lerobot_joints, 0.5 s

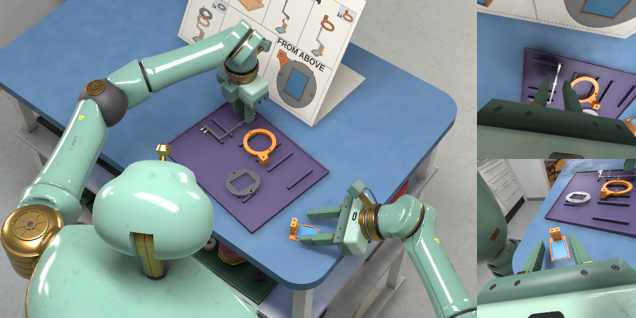R joints 68 51 -61 106 -78 75 -87, 456 -95 33, -20 85 -49, 97 24 0, 48. L joints 101 21 -80 63 -136 120 -17, 635 156 48, 0 -1 -100, -30 -95 1, 26. Torso joints 230. Base. Camera -300 -412 1363, 50 32 -80, 50 -87 -3
{"right_j1.pos": 68.3, "right_j2.pos": 51.0, "right_j3.pos": -61.4, "right_j4.pos": 105.8, "right_j5.pos": -78.4, "right_j6.pos": 75.0, "right_j7.pos": -87.0, "right_grip.pos": 43, "left_j1.pos": 101.0, "left_j2.pos": 20.8, "left_j3.pos": -80.3, "left_j4.pos": 62.7, "left_j5.pos": -135.8, "left_j6.pos": 119.6, "left_j7.pos": -17.0, "left_grip.pos": 24, "t1.pos": 230.3, "forward.pos": 0.0, "left.pos": 0.0, "turn_left.pos": 0.0}

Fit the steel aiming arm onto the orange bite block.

{"right_j1.pos": 67.1, "right_j2.pos": 50.9, "right_j3.pos": -62.3, "right_j4.pos": 103.7, "right_j5.pos": -78.6, "right_j6.pos": 75.6, "right_j7.pos": -90.5, "right_grip.pos": 43, "left_j1.pos": 98.2, "left_j2.pos": 20.9, "left_j3.pos": -80.1, "left_j4.pos": 62.8, "left_j5.pos": -136.1, "left_j6.pos": 116.7, "left_j7.pos": -15.5, "left_grip.pos": 16, "t1.pos": 230.3, "forward.pos": 0.0, "left.pos": 0.0, "turn_left.pos": 0.0}
